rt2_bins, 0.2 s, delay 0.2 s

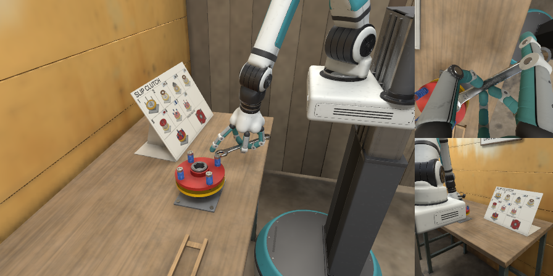R 349 247 118, 14 -13 -98, -74 65 -19, 16, tips 0 -16 133, 96 -32 142, 10 13 133, -10 12 132, -96 -31 141. Base. Camera 216 975 591, 28 -81 -51, -95 -30 -4

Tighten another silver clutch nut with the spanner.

0 129 130 127 128 128 128 254 128 128 128 128 128 128 128 128 128 128 128 128 128 128 128 128 128 128
